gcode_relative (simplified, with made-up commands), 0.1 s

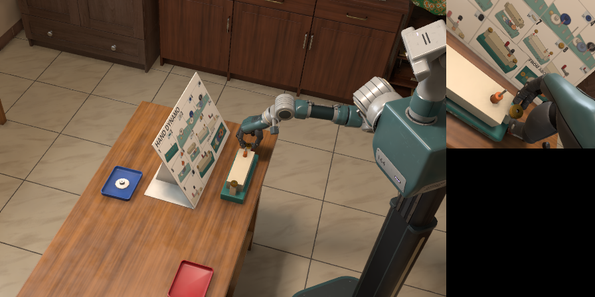R 258 -511 90, 1 -1 -100, 83 -56 1, 24, tips 16 27 124, 25 66 126, 7 66 125, -10 41 57, -22 41 51. Base. Camera 969 752 1481, -31 -64 -70, -92 38 6

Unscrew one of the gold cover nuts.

G91 G1 X-0.1 Y-0.4 Z0.1 A0.3 B-0.1 C-11.3 S23.5
